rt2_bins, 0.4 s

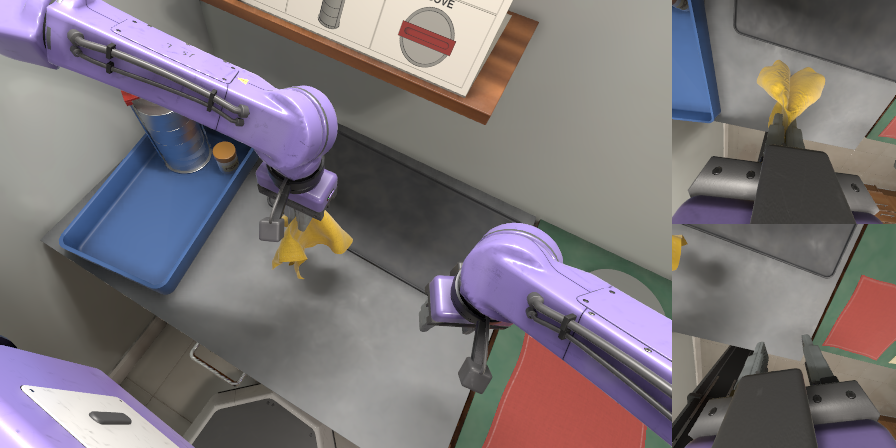R 423 -158 246, 0 1 -100, 50 -86 0, 50. L 435 101 262, 0 1 -100, 11 -99 -1, 6. Base. Camera 219 -79 798, 40 22 -89, 55 -84 4

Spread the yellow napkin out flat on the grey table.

0 128 128 128 128 128 128 120 128 128 128 128 128 128 245 128 128 128
